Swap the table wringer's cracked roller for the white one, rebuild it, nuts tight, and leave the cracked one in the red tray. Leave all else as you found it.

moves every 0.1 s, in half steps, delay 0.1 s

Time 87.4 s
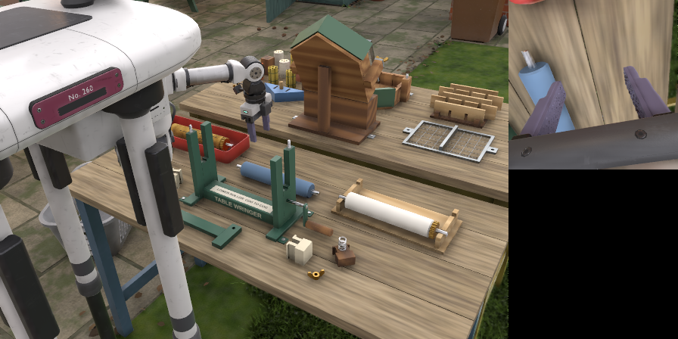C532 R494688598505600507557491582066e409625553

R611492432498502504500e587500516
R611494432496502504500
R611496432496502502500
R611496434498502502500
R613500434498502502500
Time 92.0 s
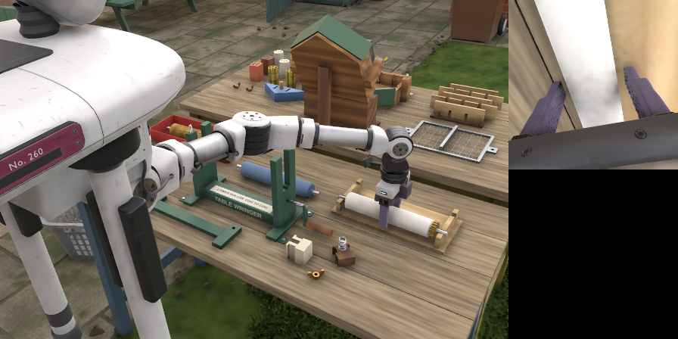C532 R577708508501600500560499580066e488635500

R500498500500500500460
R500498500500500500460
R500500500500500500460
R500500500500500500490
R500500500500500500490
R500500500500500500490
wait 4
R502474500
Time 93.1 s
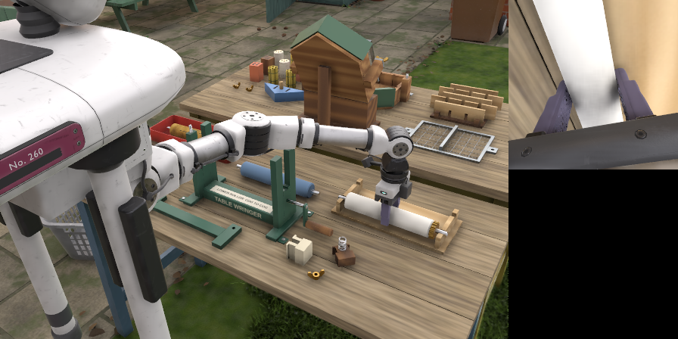C532 R577708508501600500560499580047e488635500

R500450502
R487438507
R471440510
R446428522
R428414529
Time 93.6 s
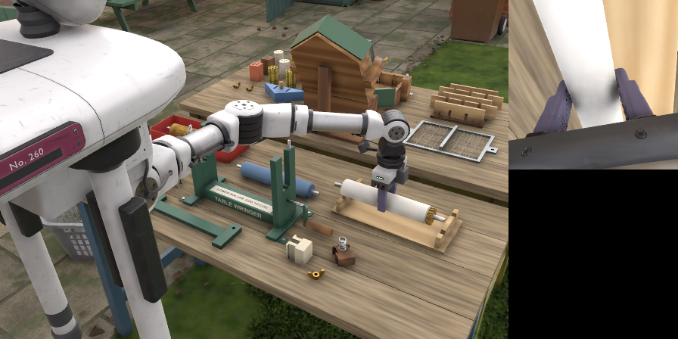C532 R573696510501600500560499580047e484630503

R415406534
R411404534
R411404536500498502500
R411404536
R411404534
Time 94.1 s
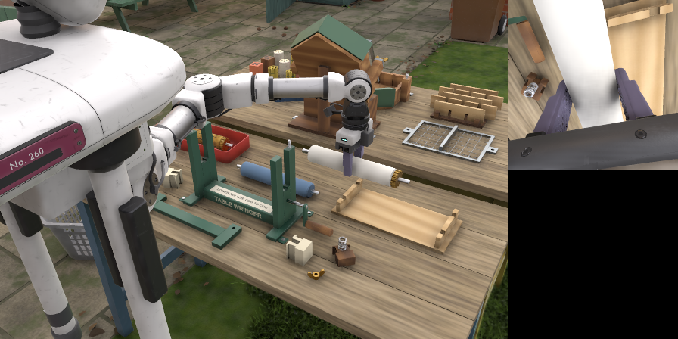C532 R550672519501600501560499580047e462617515

R409406534
R403410533e411466510
R398418531e407472506
R390432528498498500500e400474501
R382446526
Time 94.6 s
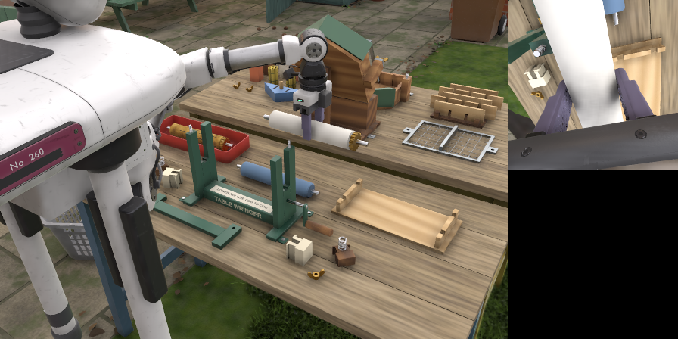C532 R524649527500600501560499580047e438606519

R376464525
R372480525e380470474
R372494527e380474466
R376504527500498502500
R400512523
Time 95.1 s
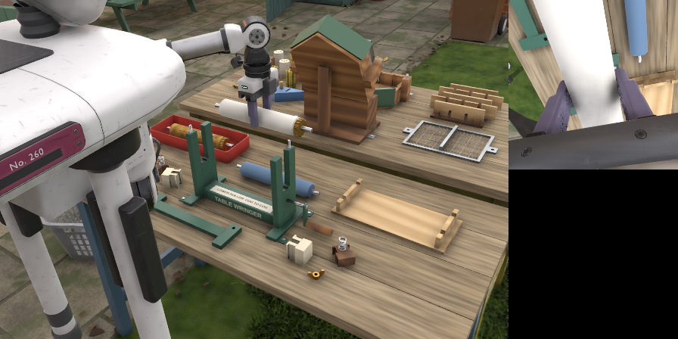C532 R491644534500600501559499581047e407600514

R429516517
R463510509
hold
hold
hold
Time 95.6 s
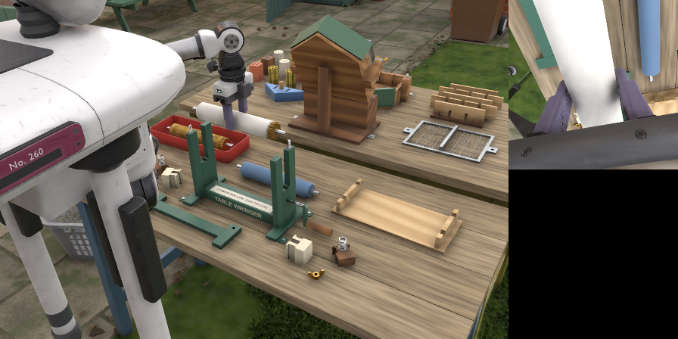C532 R478647537500600500559500581047e393603510

R500526500
R500558500
R500576500
R500578502
R500580500
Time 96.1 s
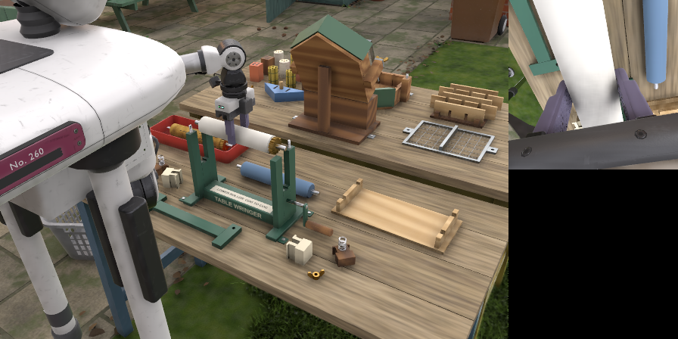C532 R478660538499600500559500581047e393608510

R500580500
R500578500
R500574500
R500560498
R500542500
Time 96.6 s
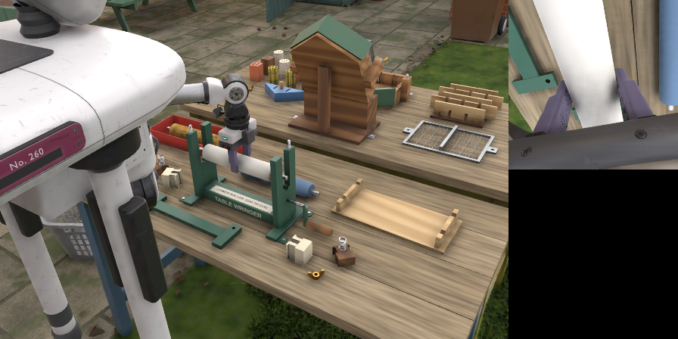C532 R478682538499600500558500581047e392619511

R500528500
R498518500
R498508498
R500502500
hold
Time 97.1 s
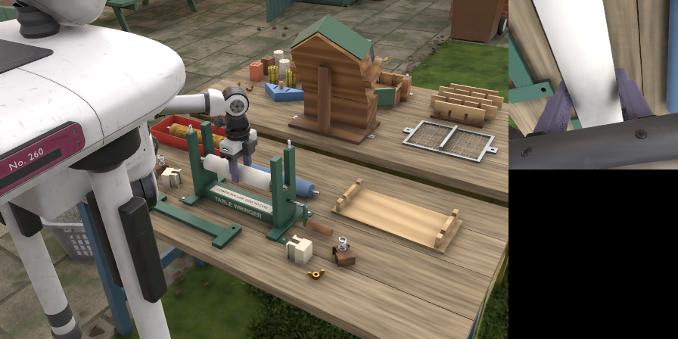C532 R478689538499600500558500581047e392623511

hold
R500496500
hold
hold
hold
R500500500500500500519
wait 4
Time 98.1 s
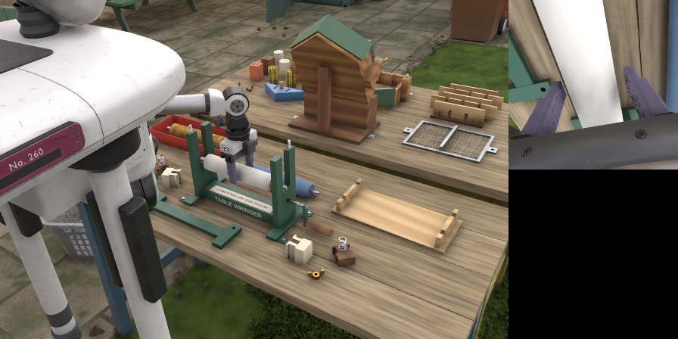C532 R478689538499600500558500581066e392623511

hold
R500488500
R500460500
R498440502500500498497
R490442505
R473442512
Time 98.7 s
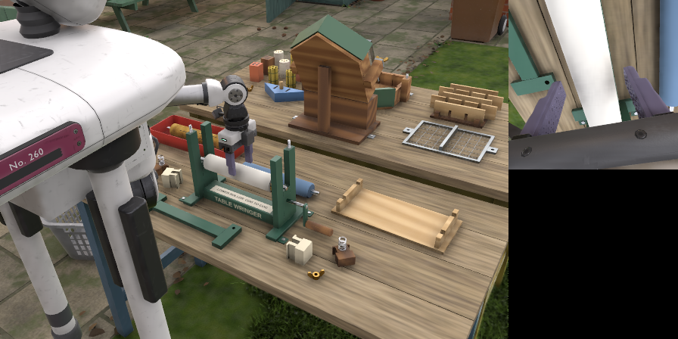C532 R477680539500600501558499581066e392619511

R448428522496496496500
R428416529493492489500
R415412534491488485500
R409420540489488485500
R399438545489486483500
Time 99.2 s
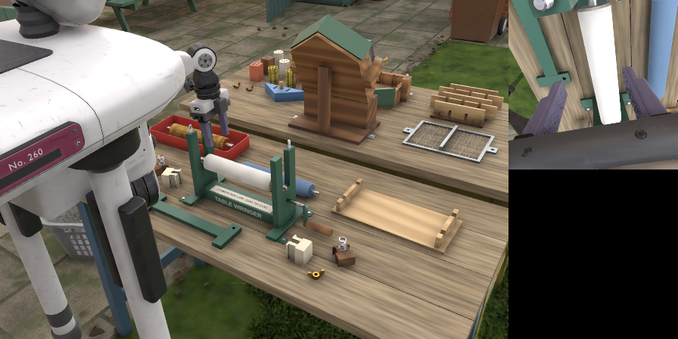C532 R460659545509600496553499585063e380612503

R394468551489486481500
R396510553489486479500
R404550553489484479500
R418580550489484481500
R431598547491484481500
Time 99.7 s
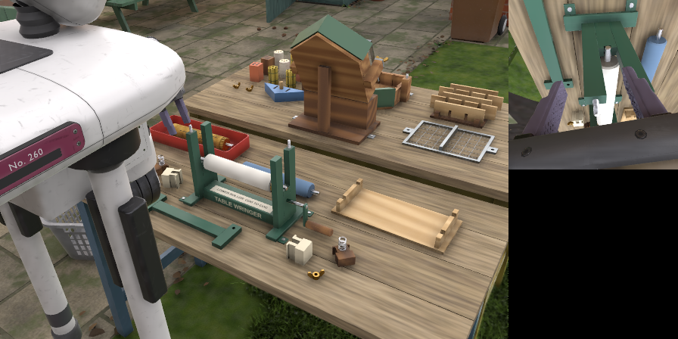C532 R433660559528595488541499591063e367619493

R441608544493486481500
R445610542495486482500
R447612544495488484500
R451604541497490488500
R460584533498494494500
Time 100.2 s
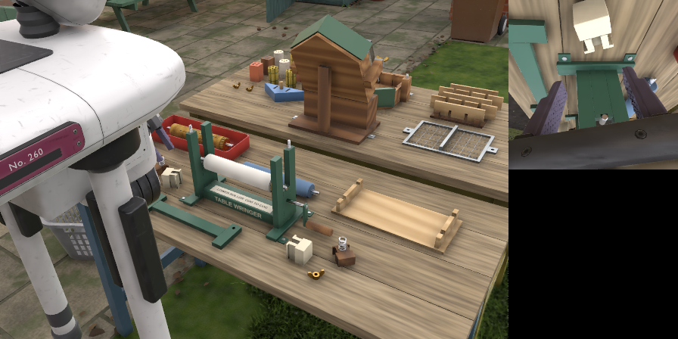C532 R417688571546588486529500596063e367638491

R472554522500498498500
R487524511
hold
R500500500
hold
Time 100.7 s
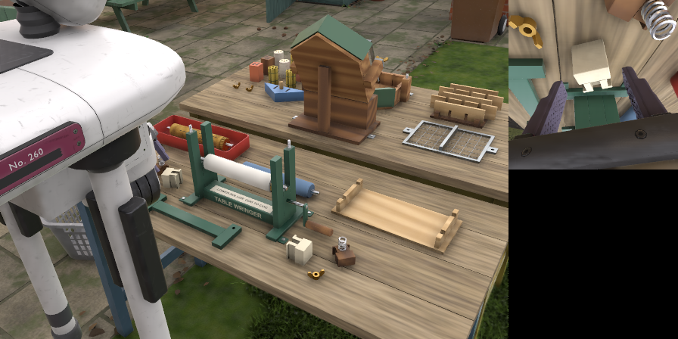C532 R412698575548587487528499596063e371644494

R504510498
R514536497
R520556495
R520554495
R514538497
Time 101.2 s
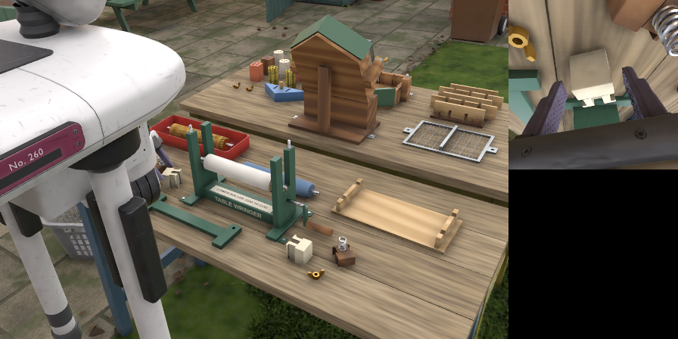C532 R415707574548587487528499596063e372647493

R506518498
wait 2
R500500500500500500460
R500500500500500500460
R500500500500500500460
hold
R500500500500500500460
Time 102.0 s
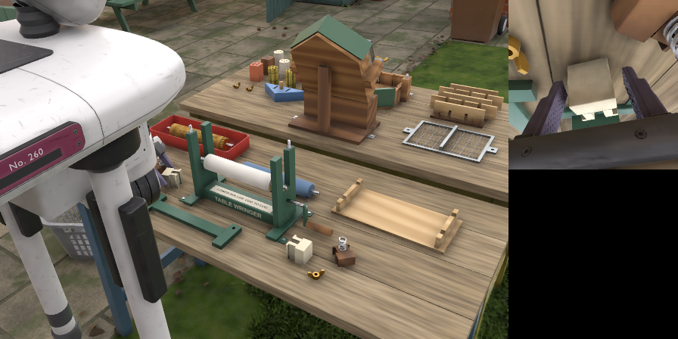C532 R417710574548587487528499596059e373649493

R500500500500500500460
R500500500500500500490
R500500500500500500490
R500500500500500500490
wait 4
R500478500
R500452498
R504424498500504500500
